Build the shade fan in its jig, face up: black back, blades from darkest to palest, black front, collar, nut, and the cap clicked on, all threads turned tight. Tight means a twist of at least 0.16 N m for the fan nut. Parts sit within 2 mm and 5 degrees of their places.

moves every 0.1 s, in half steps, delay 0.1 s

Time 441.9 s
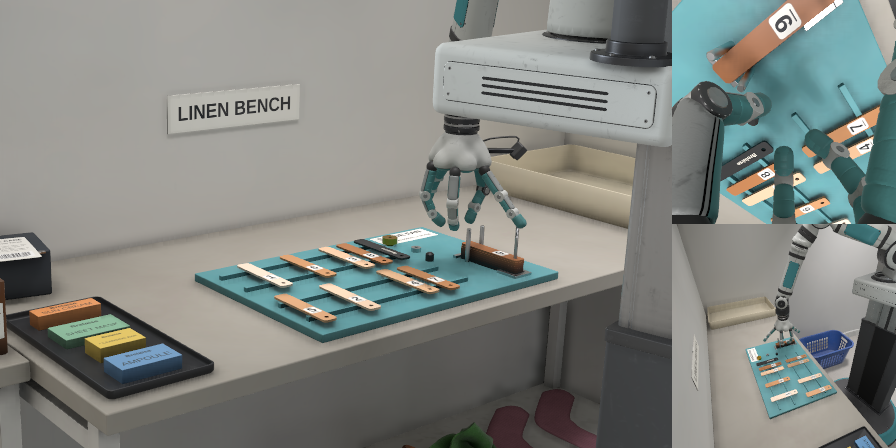C515 R553621708501600500422501438039t500470647i610464631m516522646r484521647l391464632e564466665

R410520521i503499497l497499498
R411522525i502500498
R411522525i501500499
R413524524
R420524523501498502500i502499498
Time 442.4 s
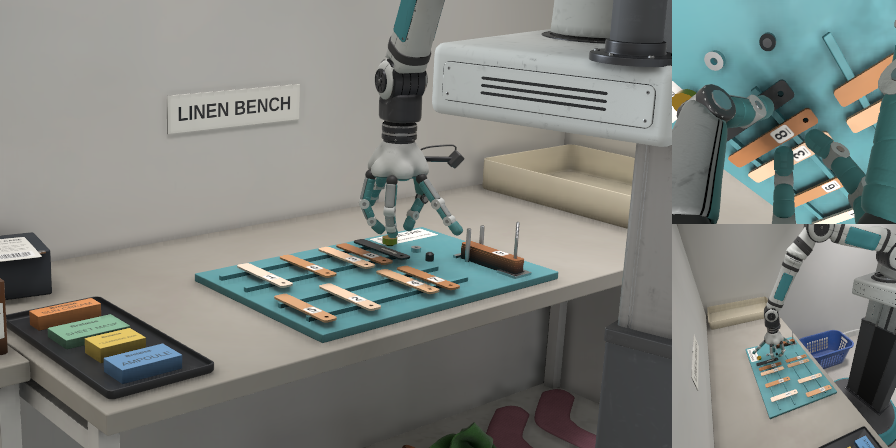C515 R525628715501600500422501438038t500473647i611464631m516522646r484521647l387463629e547479665

R442526516
R466524508
R487516502
R497504500
hold
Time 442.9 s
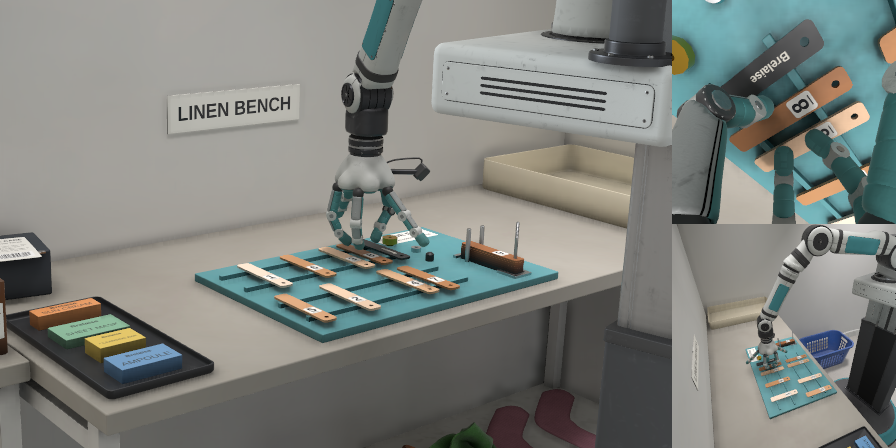C515 R516633718501600500422500437038t500473647i613463629m516522646r484521647l387463629e542487665

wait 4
R503498500
hold
hold
hold
R500512497t500503500m498498500r502497500
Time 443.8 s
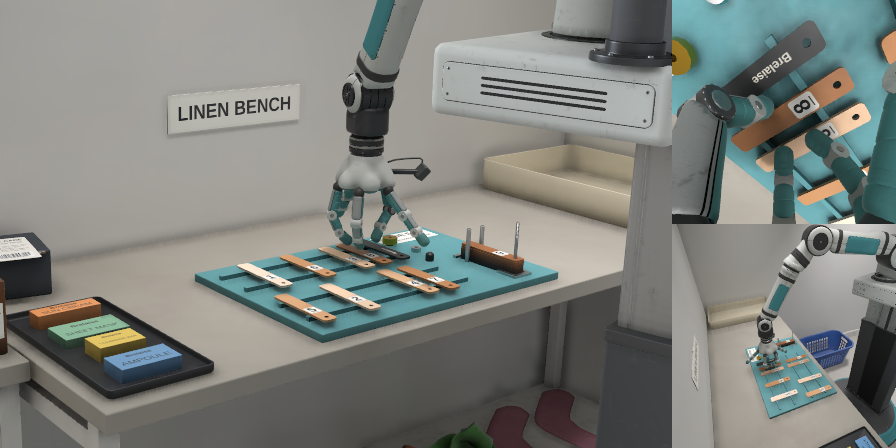C515 R516633718500600500422500437038t500473647i613463629m516522646r484521647l387463629e542487665

R500524497t500502499m499499499r501498499
R502528499t500505498i498501501m497496499r503496498l502501502
R501520502t500502500i500500499m499499500r501499500l500501500
R502512499t500501500r501499500l501500500
R502502499t500504499i501500499m498498499r503497499l502500502
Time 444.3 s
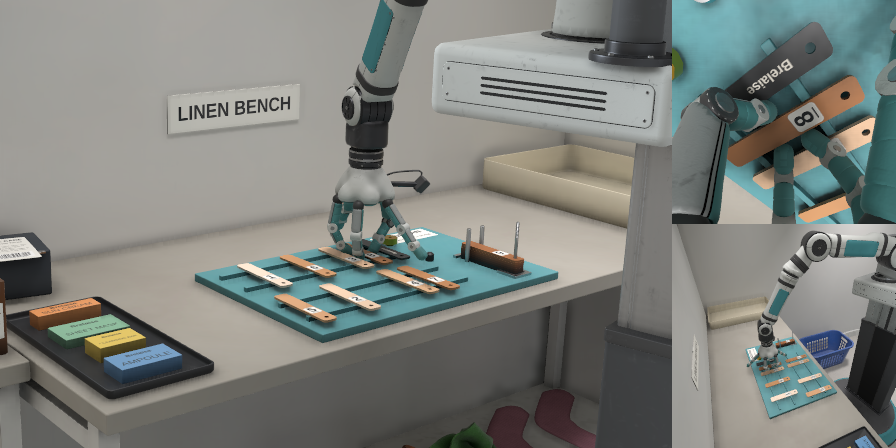C515 R516639718501600500422500437031t500477646i609465633m514519646r486519646l388464630e542492666

Rt500509496i498501502m495494497r505493496l506502505
Rt500509496i495501504m495493496r505493496l506502505
Ri494502504r504494497l507502506
Ri495502504l505502504
R502494499t500507497i494502504m498495498l503501502
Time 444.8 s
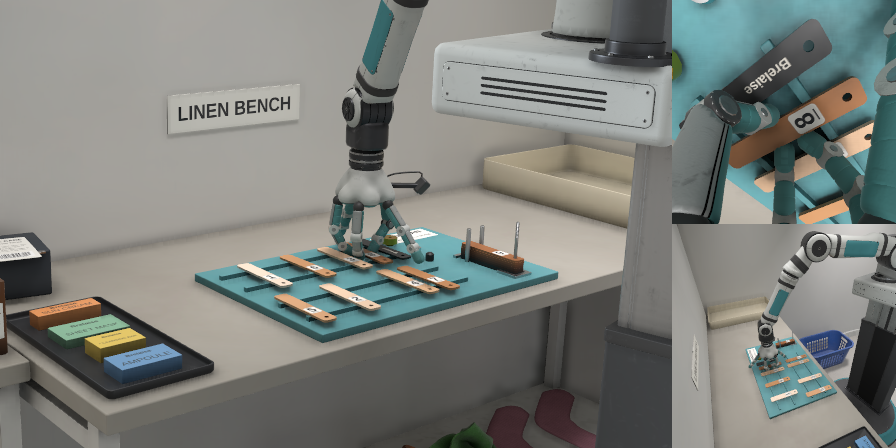C515 R516639718500600500422500437023t500480645i603467638m511517644r489516645l397467638e542492666

R506474498i494502504
R513452498i495501503
R538438494i496501503r502494498
R566436490498500501500i496501502l498499498
R584438491
